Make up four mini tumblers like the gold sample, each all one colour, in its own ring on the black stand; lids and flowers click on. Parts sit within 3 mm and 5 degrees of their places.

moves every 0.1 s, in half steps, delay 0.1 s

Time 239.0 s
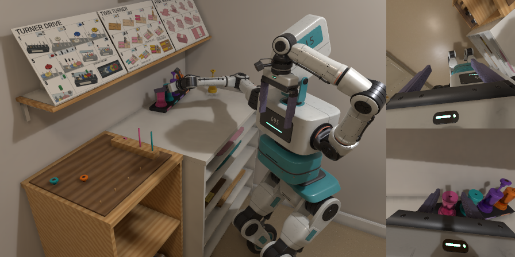C529 R447689716429539558563500578068e567670698 L571636513500600500455500589128e628597473

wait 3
R506482494
R515462486
R527444478
R537430466
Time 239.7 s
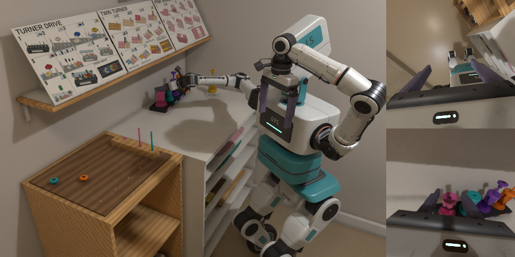C529 R450684714429539558563500578068e569670698 L571636513500600500455500589128e628597473

R540424453500498500500e502506501
R538424441500496500500
R527430425500490500500
R517440409501486503500
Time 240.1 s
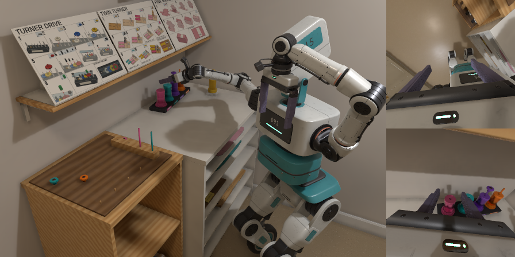C529 R458667703427539556561500579068e568670698 L571636512500600500455500589128e628598474

R508452399501482503500
R499462394502480501468
R494470390502478501500
R494478385501476503500
